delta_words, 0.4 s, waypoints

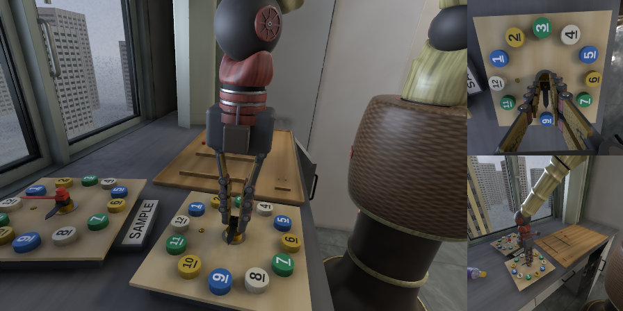R 16 243 323, 0 100 0, 98 0 -19, 16. Base. Camera 334, 2 39 92, 100 -5 0

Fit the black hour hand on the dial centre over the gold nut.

R right 1 down 22 away 1 tipaway 0 close 16 B500500500
